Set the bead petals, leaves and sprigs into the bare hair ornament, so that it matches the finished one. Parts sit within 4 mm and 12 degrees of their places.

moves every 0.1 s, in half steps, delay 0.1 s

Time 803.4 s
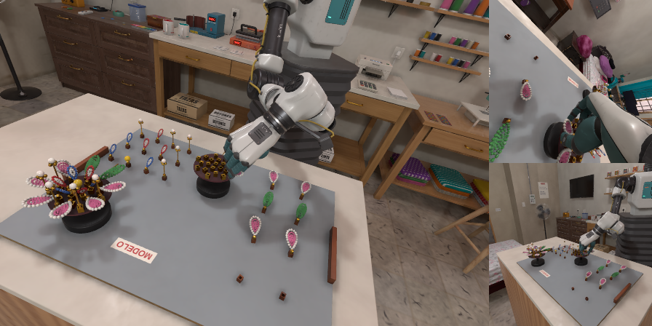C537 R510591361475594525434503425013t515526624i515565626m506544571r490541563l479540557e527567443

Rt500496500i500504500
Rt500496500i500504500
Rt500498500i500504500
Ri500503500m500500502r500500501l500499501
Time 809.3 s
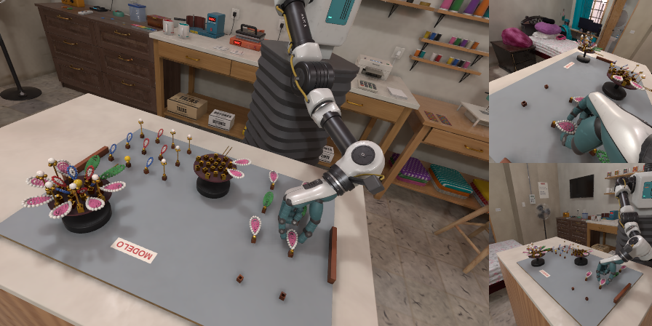C537 R544609334492591459401497512013t515527624i515566625m507544572r490540564l478539558e557551427

hold
hold
R500494500506500498500
R499492498510498497500
hold
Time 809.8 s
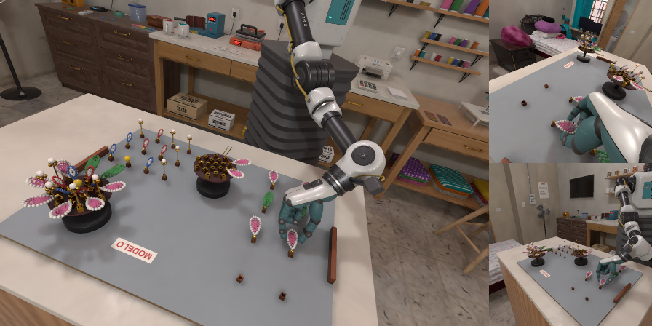C537 R544608334493592462401498512013t515527624i515566625m507544571r490540563l478539557e557549426

R501494502
R501490502
R501486502
R501480504500500500500
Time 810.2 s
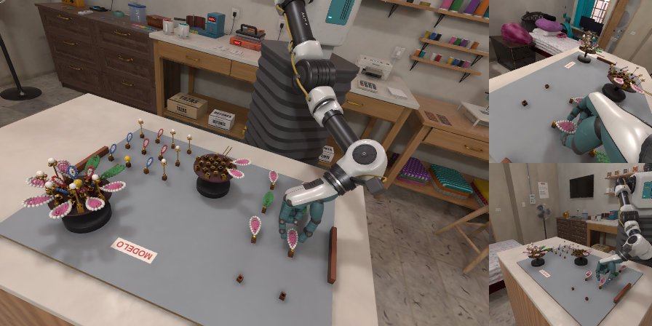C537 R544607334494593463401498511013t515527624i515566625m507544571r490540563l478539557e556549426

R501472504
R497464505500496500500
R493456506500490500500
R484450511501480502500
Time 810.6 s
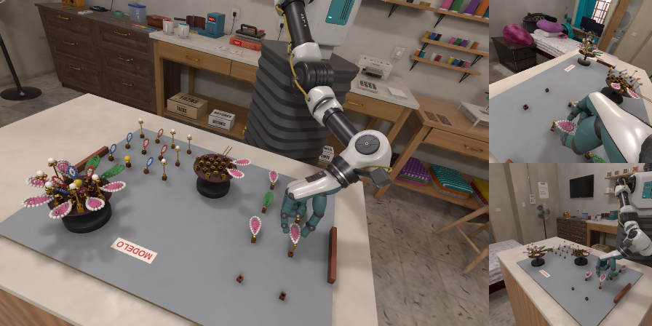C537 R543601334495593463400498508013t515527624i515566625m507544571r490540563l478539557e555552429

R477442513500470500500
R469440517500466500500
R467436517500462500500
R469436515501460502500
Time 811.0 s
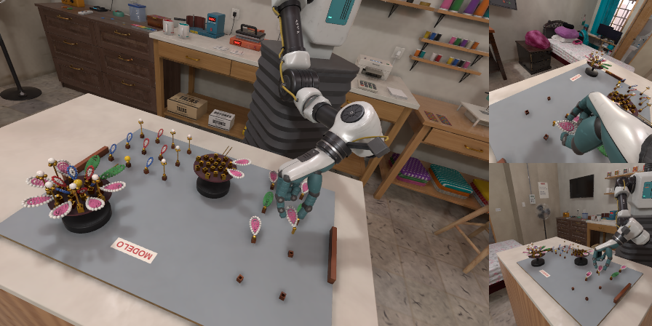C537 R538589337504593463401498485013t515527624i515566625m507544571r490540563l478539557e548561436

R469440515501460502500
R469452515500460500500
R467466515500460500500
R469482517500462500500
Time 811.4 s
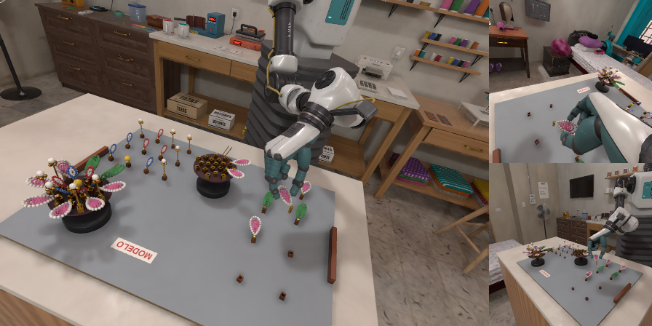C537 R531580339514593466410498457013t515527624i515566625m507544571r490540563l478539557e537566441

R467492517500462500500
R467496515500462500500
R467496515500460500500
R469496515500460500500
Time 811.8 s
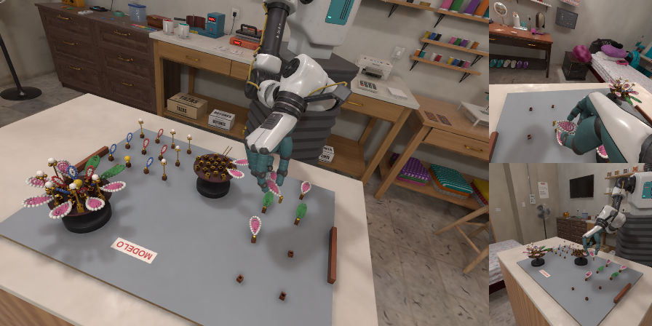C537 R525580343523593471425498434013t515527624i515566625m507544571r490540563l478539557e521568446

R469496515498460501500
R471496514498462501500
R471496514500462500500
R469496515500460500500
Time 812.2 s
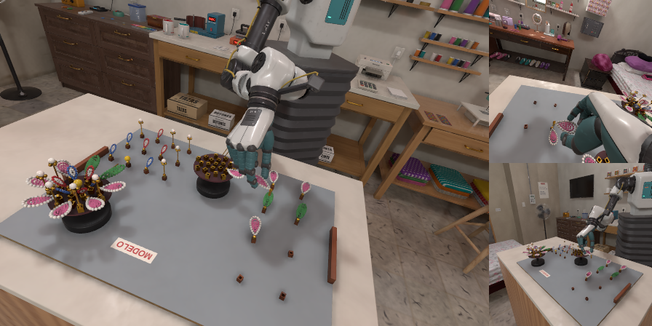C537 R518580345529593478447497415013t515527624i515566625m507544571r490540563l478539557e501565451

R469494515500460500500
R469496515500460500500
R471496514500460500500
R471496514500462500500
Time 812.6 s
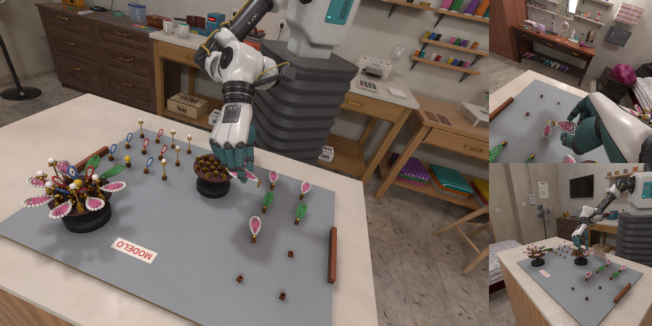C537 R512579349534593488474497404013t515527624i515566625m507544571r490540563l478539557e480553455

R471496514502462499500
R470498512502460499500
R470498512500460500500
R470498512500460500500
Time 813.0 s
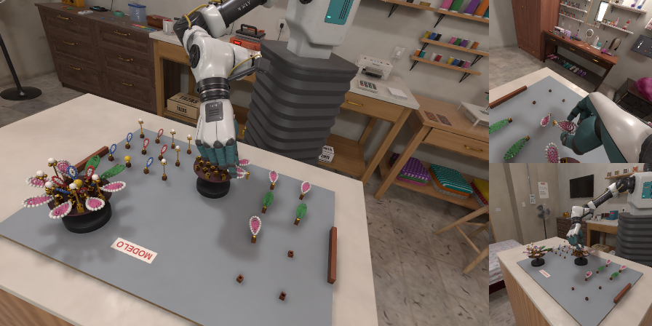C537 R505580352535594498502497400013t515527624i515566625m507544571r490540563l478539557e466537456

R471496514500462500500
R471496514500462500500
R473496514500460500500
R475496513500460500500
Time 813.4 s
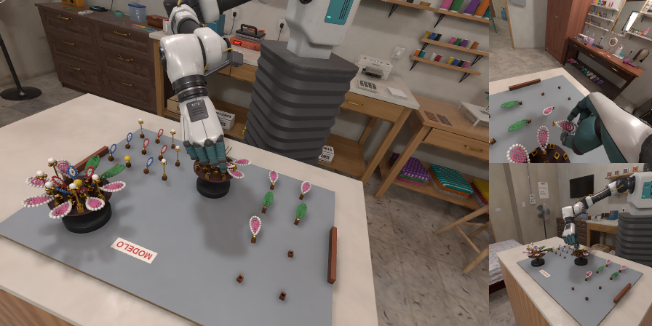C537 R498580355534594508529497404013t515527624i515566625m507544571r490540563l478539557e462528453

R473496514500460500500
R473496514500460500500
R473500514500460500500
R473508516500460500500
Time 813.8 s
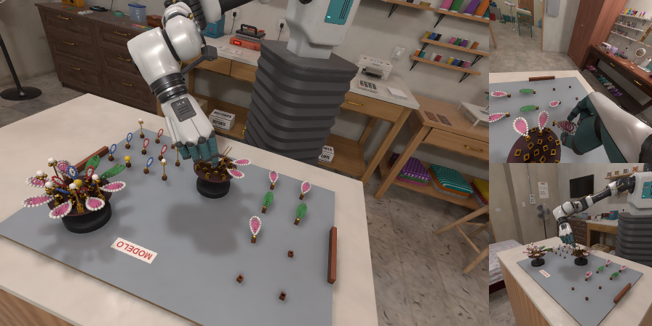C537 R493579357532594516552497414013t515527624i515566625m507544571r490540563l478539557e464528450

R473518516500462500500
R478524512500466500500
R486526510501474502500
R494518508501486502500
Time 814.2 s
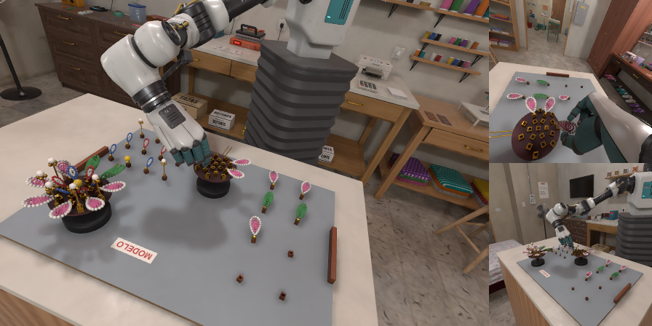C537 R487585360527593524573497432013t515527624i515566625m507544571r490540563l478539557e473534440

R498506507501494502500
R501500504
hold
hold
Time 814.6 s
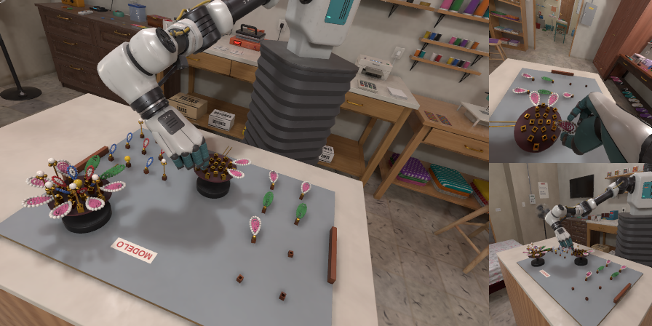C537 R486586360525593525575497434013t515527624i515566625m507544571r490540563l478539557e475535439

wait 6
R501496502
R501498502
R501500502
R500502500502500499500
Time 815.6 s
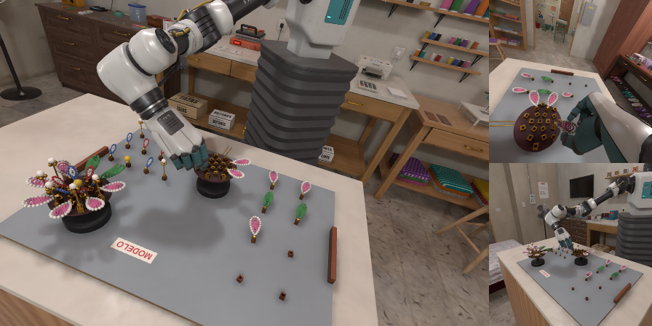C537 R486587360525594525575498434013t515527624i515566625m507544571r490540563l478539557e475535439

R500504500
R502504501
R503504503
R502502501
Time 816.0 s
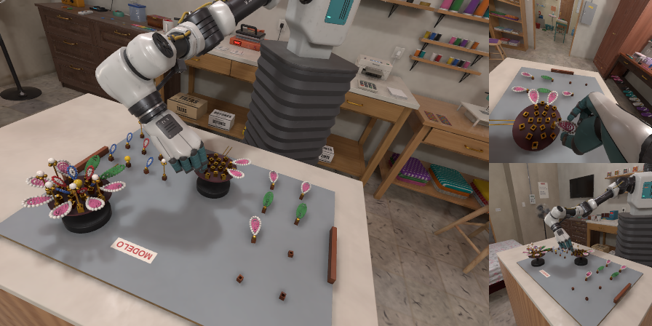C537 R486588359526593526575498434013t515527624i515566625m507544571r490540563l478539557e477535437

R501500504
hold
R501498504
R504498501
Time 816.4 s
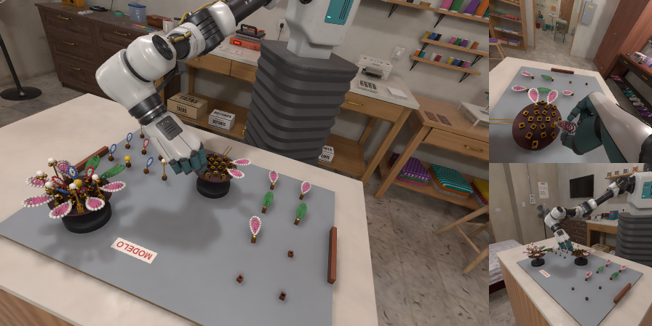C537 R486589359525593526575498434013t515527624i515566625m507544571r490540563l478539557e477536437

R503498503
hold
R502498506
R503498503
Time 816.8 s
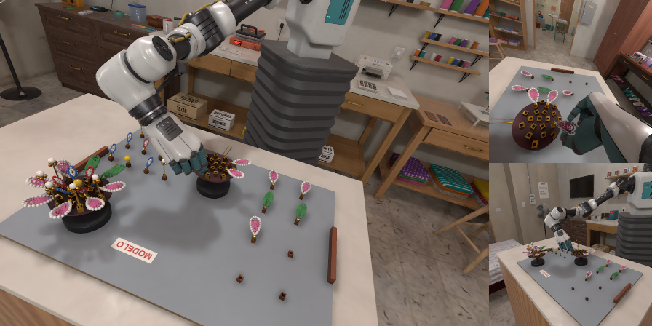C537 R486589360525593526575498434013t515527624i515566625m507544571r490540563l478539557e477536437

hold
hold
hold
R503498503
R503500503
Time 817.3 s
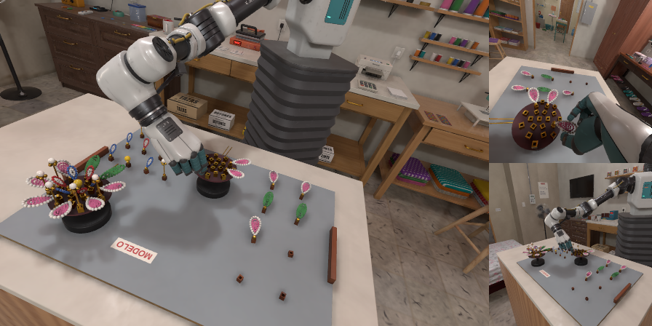C537 R486590359525593526575498434013t515527624i515566625m507544571r490540563l478539557e477536437

R503500503
R501500504
R501502504
R503502503
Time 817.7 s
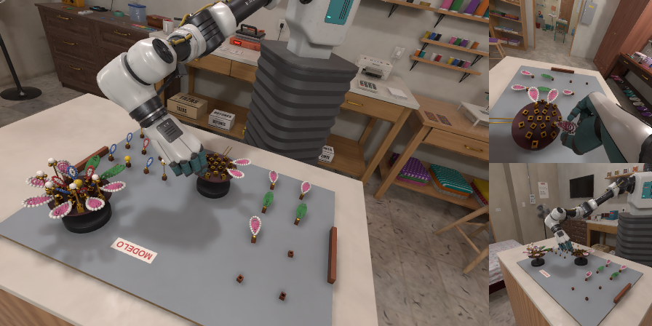C537 R486590359525593526575498434013t515527624i515566625m507544571r490540563l478539557e478536437

hold
hold
hold
Rt500501500i500499500
Rt499500500i500499500
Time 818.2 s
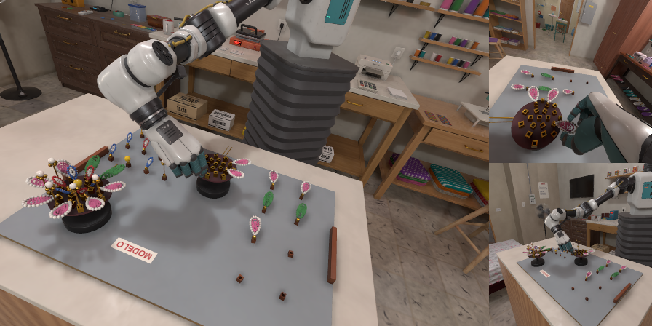C537 R486591359525593526575498434013t515527624i515566625m507544571r490540563l478539557e478536437

Rt500498500i500502500
Rt500496500i500504500
hold
Rt500498500i500503500m500500501r500500501l500500501
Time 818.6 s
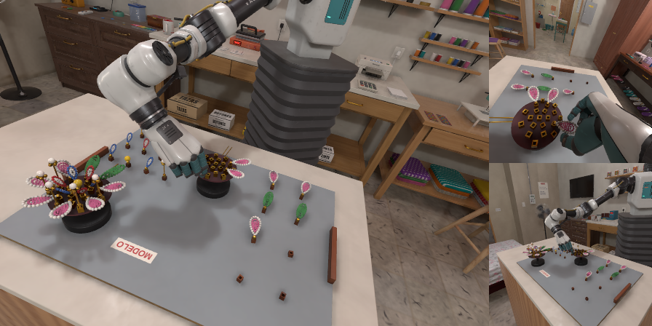C537 R486591359525593526575498434017t515524624i515568626m507544571r490540563l478539557e478536437

Ri500502500m500500502r500500502l500500502
hold
R503494503m500500502r500500502
R503492503l501500501
R504484505
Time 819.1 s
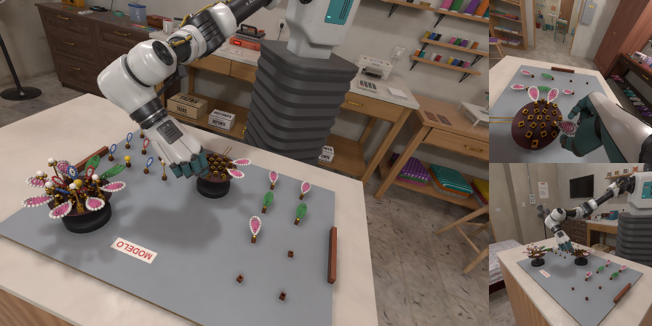C537 R486591359525593526575498434020t515523624i515571626m507544573r490540565l478539559e478536437

R506474507499498502500
R515464510495494505500t501498500i500501500
R529458517489490507500
R547462527484486511500
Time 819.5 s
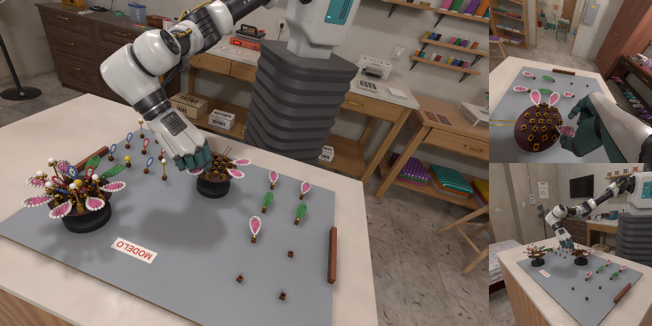C537 R489585361521595523577498437021t515522624i515572626m507544574r490540566l479539559e473534441

R561472533481482514500
R571484539477480515500
R573492540475480513500
R573496540475478513500
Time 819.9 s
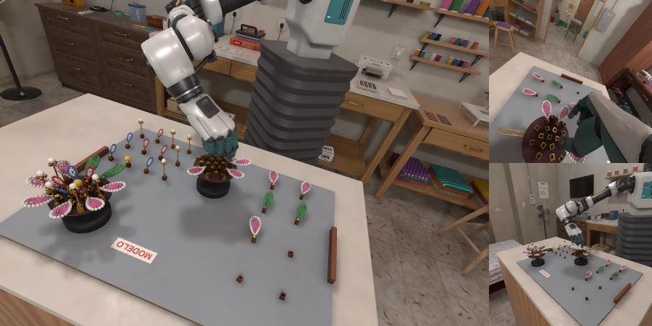C537 R502582368509599510586498448022t515521624i515572626m507544574r490540566l479539559e462527452

R573498538475478513500
R573498538474478511500
R573500540474478509500
R573510538473478507500
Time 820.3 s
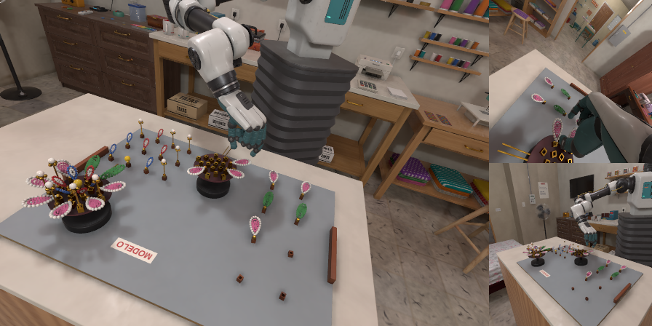C537 R514582374500600494592497461022t515521624i515572626m507544574r490540566l479539559e459521455

R573526538473478507500
R571542539471478506500
R571554539471478506500
R566562536472480505500
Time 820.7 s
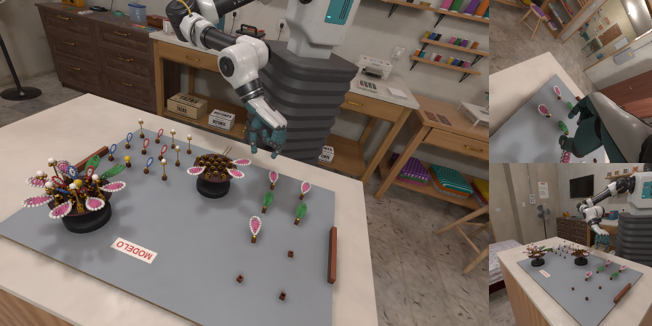C537 R530590382498596471598496479022t515521624i515572626m507544574r490540566l479539559e465541466

R558562530476484504500
R544558523484488502500
R527548513490492501500
R512532505
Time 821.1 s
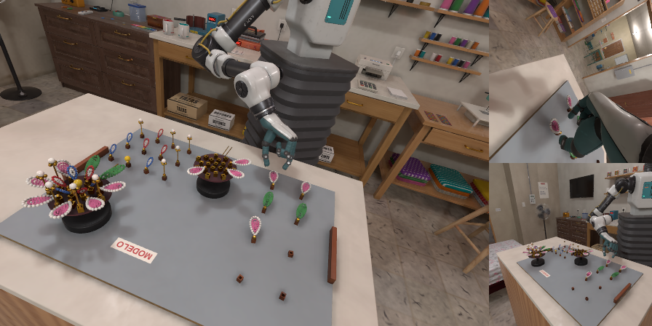C537 R539601386499591460599496488022t515521624i515572626m507544574r490540566l479539559e479559476

R504518501
R502508499
hold
hold
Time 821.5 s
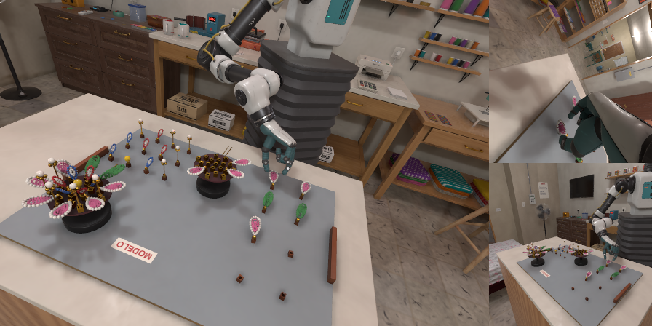C537 R539605387499591458599496489022t515521624i515572626m507544574r490540566l479539559e484563479

hold
hold
hold
R501498498
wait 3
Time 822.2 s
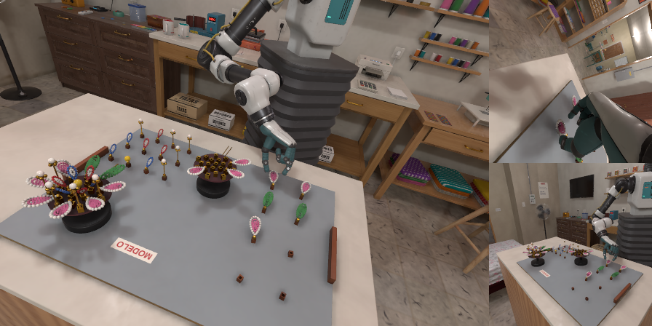C537 R539605386499591458599496489022t515521624i515572626m507544574r490540566l479539559e484563479

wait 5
R502500499
R502504499
R500506500500498500500
R500508500
R500510500
